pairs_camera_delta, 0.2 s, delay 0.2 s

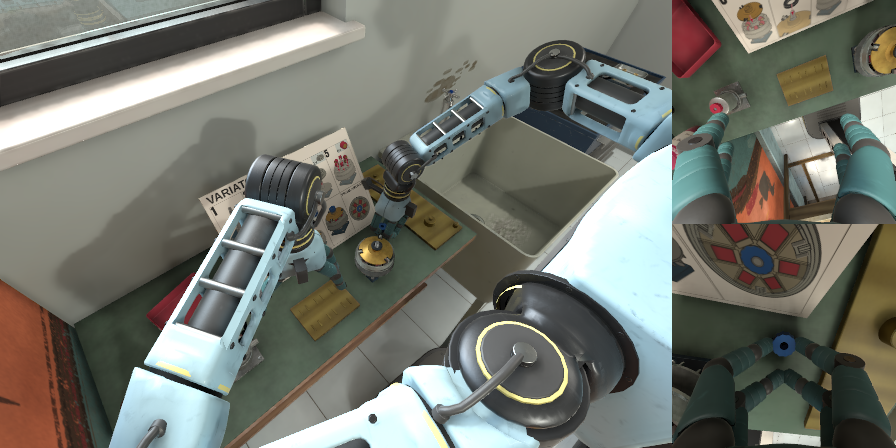R 132 14 850, -1 63 78, 64 -60 49, 18, tips 19 -17 130, 19 17 131, -19 5 126, -19 -5 126. L -60 99 546, -1 63 78, 95 -24 21, 112, tips 19 67 131, 19 -66 131, -19 -66 131, -19 66 131. Base. Camera 684, 1 -63 -78

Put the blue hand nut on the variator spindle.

R: position x=+1 y=-7 z=-9 rotation rx=+0.2 ry=-1.9 rz=-1.7 grip=-15 thumb thumb_x=+0 thumb_y=+21 thumb_z=-10 index index_x=+0 index_y=-35 index_z=-21 middle middle_x=+0 middle_y=-19 middle_z=-12 ring ring_x=+0 ring_y=+19 ring_z=-12 | L: position x=+0 y=+0 z=+0 thumb thumb_x=+0 thumb_y=+0 thumb_z=+0 index index_x=+0 index_y=+0 index_z=+0 middle middle_x=+0 middle_y=+0 middle_z=+0 ring ring_x=+0 ring_y=+0 ring_z=+0
